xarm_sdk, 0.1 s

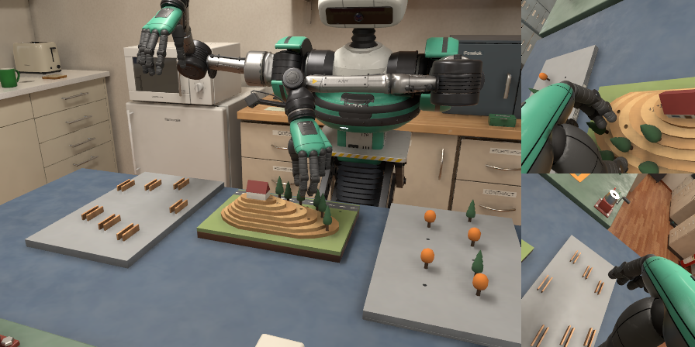R 431 -392 323, 0 0 -100, 100 0 0, 96, tips 15 -12 123, 21 106 124, 4 106 125, -13 107 122, -28 104 102. L 517 -41 98, 2 -1 -100, -82 -57 -1, 42, tips 15 -18 124, 24 -75 125, 7 -76 126, -10 -40 66, -22 -40 58. Base. Camera 1365 198 453, -87 -34 -35, -36 93 -2
right.set_servo_cartesian([431.2, -392.3, 323.2, 179.8, 0.3, 90.0])
right.set_gripper_position(850)
right.move_thumb(15.0, -12.0, 123.1)
right.move_index(21.1, 105.7, 124.2)
right.move_middle(4.0, 106.3, 125.3)
right.move_ring(-12.5, 106.7, 121.6)
right.move_little(-28.1, 104.4, 102.2)
left.set_servo_cartesian([516.9, -41.1, 98.5, -179.4, -0.9, -55.1])
left.set_gripper_position(375)
left.move_thumb(14.6, -18.1, 124.1)
left.move_index(23.7, -75.3, 125.5)
left.move_middle(6.5, -75.6, 125.6)
left.move_ring(-9.7, -40.1, 65.8)
left.move_little(-21.9, -39.8, 58.5)
base.move(0.0, 0.0, 0.0)

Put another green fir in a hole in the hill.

right.set_servo_cartesian([431.0, -391.8, 323.4, 179.8, 0.3, 90.0])
left.set_servo_cartesian([522.6, -22.0, 118.1, -179.4, -0.8, -59.6])
left.set_gripper_position(371)
left.move_thumb(14.8, -18.8, 124.1)
left.move_index(23.6, -75.0, 125.4)
left.move_middle(6.5, -75.7, 125.5)
left.move_ring(-9.7, -39.8, 65.7)
left.move_little(-20.8, -38.8, 59.4)
